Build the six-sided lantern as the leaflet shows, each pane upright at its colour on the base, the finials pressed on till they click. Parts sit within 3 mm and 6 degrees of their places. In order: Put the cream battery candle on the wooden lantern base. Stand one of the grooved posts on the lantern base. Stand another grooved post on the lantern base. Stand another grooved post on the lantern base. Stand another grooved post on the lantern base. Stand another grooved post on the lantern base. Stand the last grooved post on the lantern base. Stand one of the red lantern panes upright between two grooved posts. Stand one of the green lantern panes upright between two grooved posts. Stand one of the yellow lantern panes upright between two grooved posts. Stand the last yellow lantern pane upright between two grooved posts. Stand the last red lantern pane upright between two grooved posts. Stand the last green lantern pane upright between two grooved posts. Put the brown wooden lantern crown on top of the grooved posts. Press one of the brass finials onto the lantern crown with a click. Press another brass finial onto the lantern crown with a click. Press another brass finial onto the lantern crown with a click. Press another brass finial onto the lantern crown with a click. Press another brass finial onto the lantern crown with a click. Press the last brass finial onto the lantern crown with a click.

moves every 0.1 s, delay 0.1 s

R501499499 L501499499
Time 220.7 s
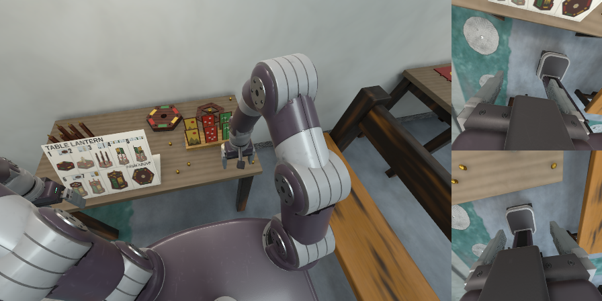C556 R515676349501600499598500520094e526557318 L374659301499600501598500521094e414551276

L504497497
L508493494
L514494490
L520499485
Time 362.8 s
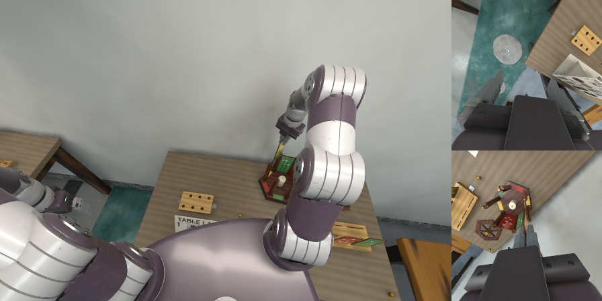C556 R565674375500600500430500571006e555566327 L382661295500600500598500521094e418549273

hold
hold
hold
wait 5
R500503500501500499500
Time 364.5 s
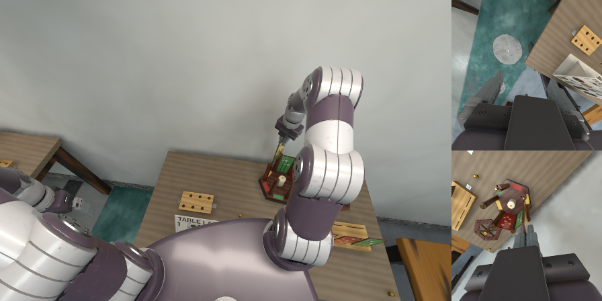C556 R566676376501600502430499572007e555568329 L382662296500600500598500521094e418549274

hold
R500499498
R500492498
R501491499
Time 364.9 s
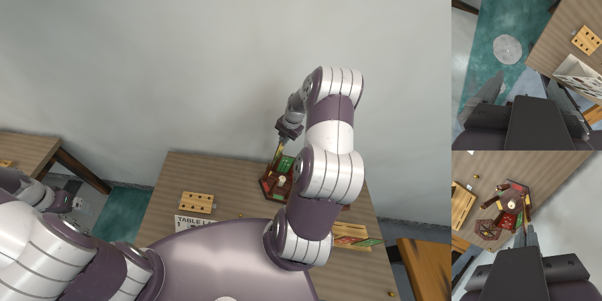C556 R565676375502600502430500572006e555568328 L382661295500600500598500521094e418549273

hold
hold
R500498499
hold
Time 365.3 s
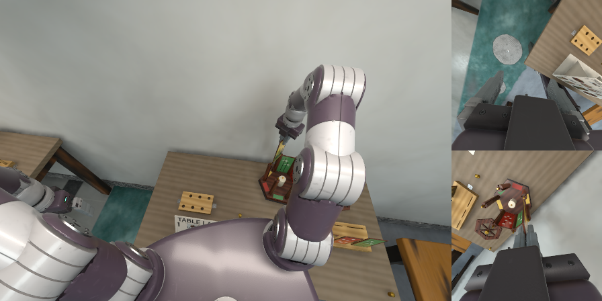C556 R565674375502600502430500572006e554566327 L382661295500600500598500521094e418549273

hold
hold
hold
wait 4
R501503499501500499500
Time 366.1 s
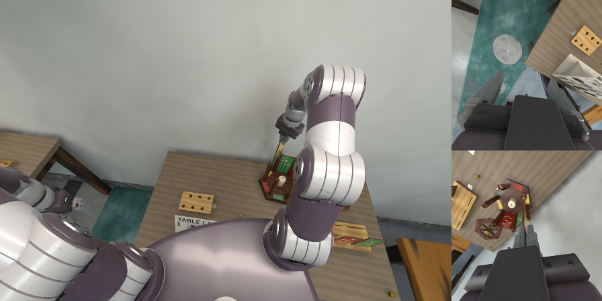C556 R565674375502600502430500572006e554566327 L382661295500600500598500521094e418549273

R501507499502499498500
R500507499
R500506499
R501505499
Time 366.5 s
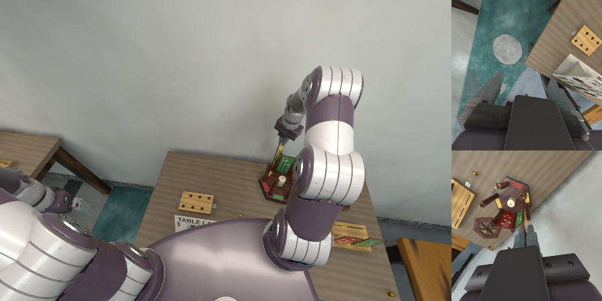C556 R565676375503600504430500571006e554567327 L382661295500600500598500521094e418549273

R501507499
hold
R501507498
hold
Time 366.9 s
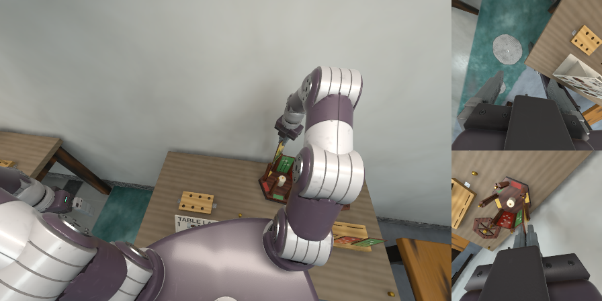C556 R566676376503600504430500571006e554568328 L382662296500600500598500521094e418549274

hold
R501499498
R501491498
R501490499
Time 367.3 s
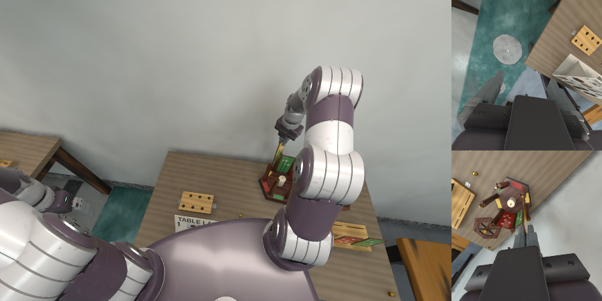C556 R565676376503600504430500571006e554567327 L382661295500600500598500521094e418549273

hold
hold
hold
hold
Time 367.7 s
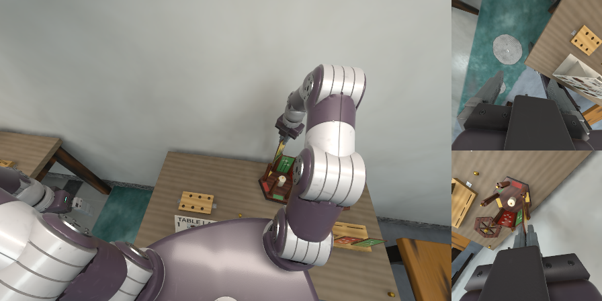C556 R566674375504600504430500571006e554566326 L382661295500600500598500521094e418549273

hold
hold
hold
hold
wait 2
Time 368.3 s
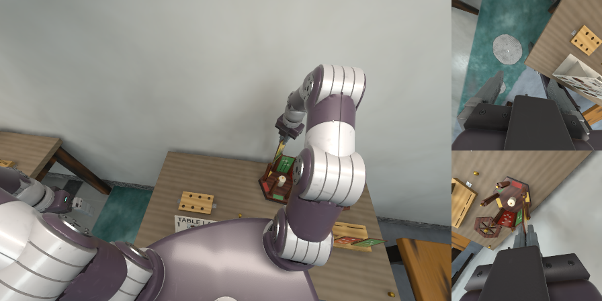C556 R566674375504600504430500571006e554566326 L382661295500600500598500521094e418549273

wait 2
R500503499502501498500
R500506499503501496500
R500506499
R500505499
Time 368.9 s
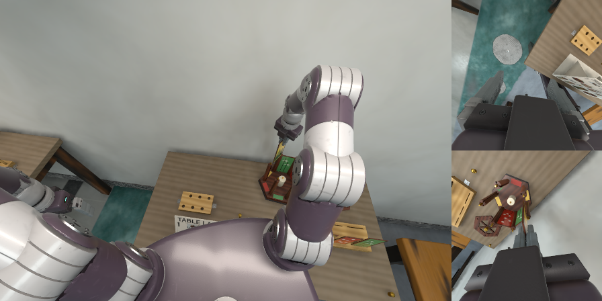C556 R565676375507600506430501572006e553566326 L382661295500600500598500521094e418549273

R500505499
R501504499
hold
R501504499500500501500
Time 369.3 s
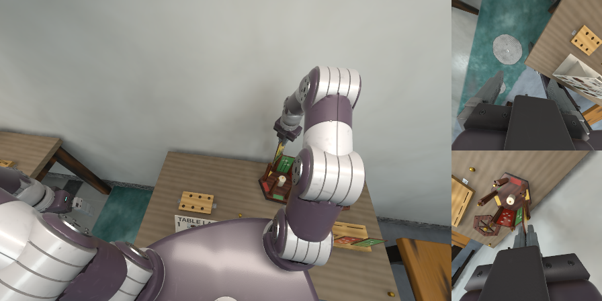C556 R566677376508599507430501572006e553567327 L382662296500600500598500521094e418549273

hold
hold
R501496498
R500489498
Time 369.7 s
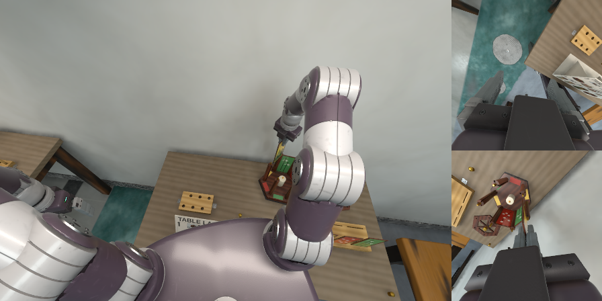C556 R566677376507599507430500572006e553567327 L382662295500600500598500521094e418549273

R501489499
hold
hold
hold
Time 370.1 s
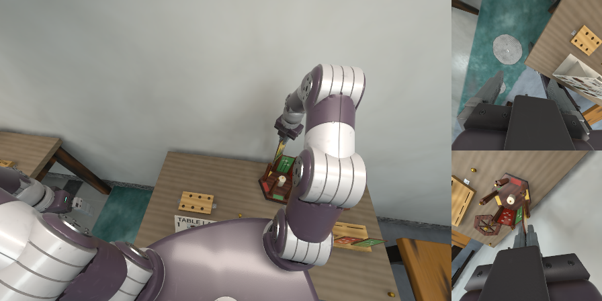C556 R565674375507600507430500572006e553565325 L382661295500600500598500521094e418549273

hold
hold
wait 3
R500499499
hold
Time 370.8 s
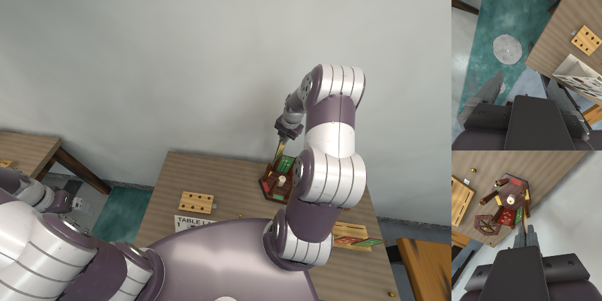C556 R565674375507600507430500572006e553565325 L382661295500600500598500521094e418549273

hold
R500504499
R500507498500499500500
R500507499
R500505499
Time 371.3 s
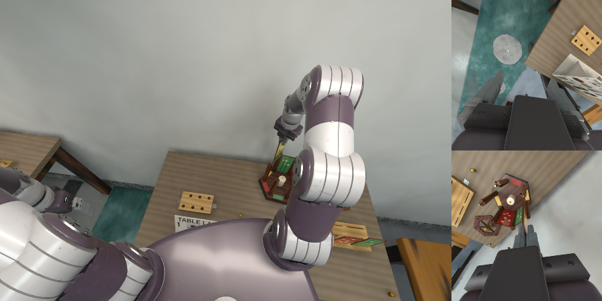C556 R565676375507600506430500571006e553566326 L382661295500600500598500521094e418549273

R500504499
R500504498
hold
hold
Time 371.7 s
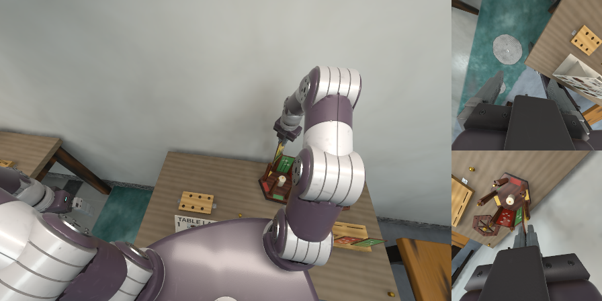C556 R565677376507599507430500571006e553567327 L382661295500600500598500521094e418549273

R501504499
hold
R501503498
R501496498
R501489498
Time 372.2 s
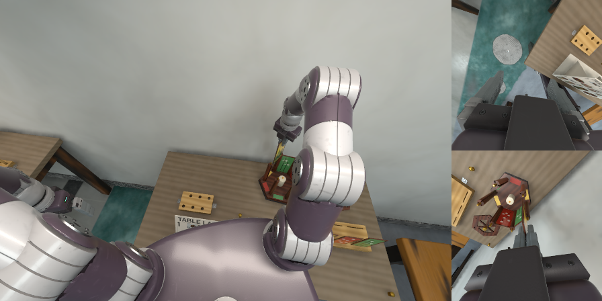C556 R565677376507599507430500571006e553567327 L382662295500600500598500521094e418549273

R501489499
hold
hold
R500499499
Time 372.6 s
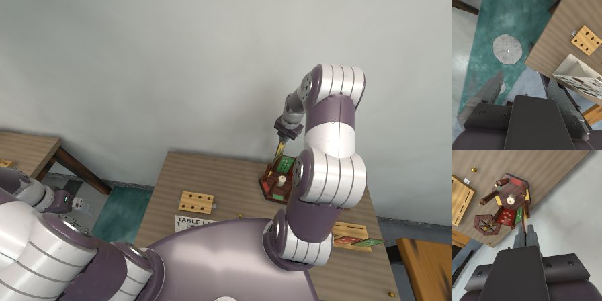C556 R565674375507600507430500571006e553565325 L382661295500600500598500521094e418549273

hold
hold
hold
hold
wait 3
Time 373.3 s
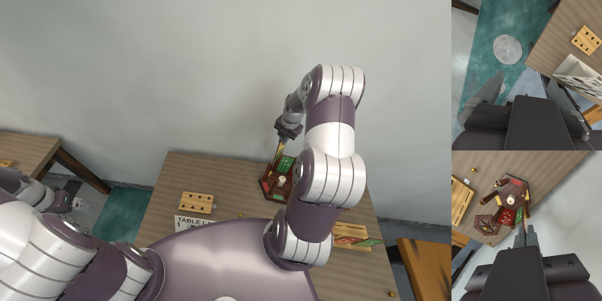C556 R565674375507600507430500571006e553565325 L382661295500600500598500521094e418549273

hold
R501503499
R501507499
R501507499
R501505499
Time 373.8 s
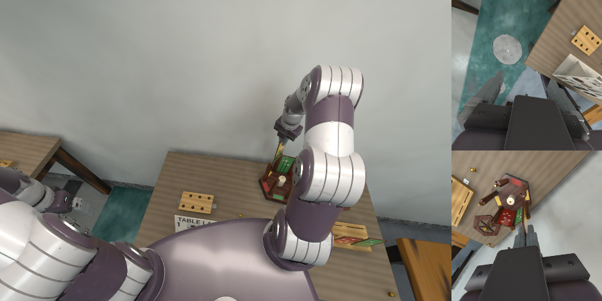C556 R565676375507600506430500571006e553566326 L382661295500600500598500521094e418549273

R501504499
R500504499
R500504498
hold
